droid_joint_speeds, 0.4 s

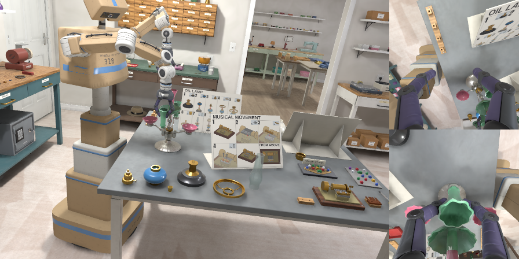R joints 105 2 -128 66 -57 32 -23, 473 -134 239, -3 7 -100, -100 -1 3, 23, tips 0 -19 145, 0 21 146. L joints 143 42 -122 129 -72 33 -8, 303 287 393, 0 0 -100, 100 0 0, 72, tips 0 45 146, 0 -44 146. Torso joints 587. Base. Camera 1012 -1571 766, -23 90 -36, 95 28 10

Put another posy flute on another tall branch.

[-0.06, -0.02, -0.01, -0.03, 0.03, -0.03, 0.00, 0.94, 0.000, 0.000, 0.000, 0.000, 0.000, 0.000, 0.00, 0.00, 0.00, 0.00, 0.00, 0.00, 0.00, 0.43, 0.000, 0.000, 0.000, 0.000, 0.000, 0.000, 0.000, 0.000, 0.000, 0.000]
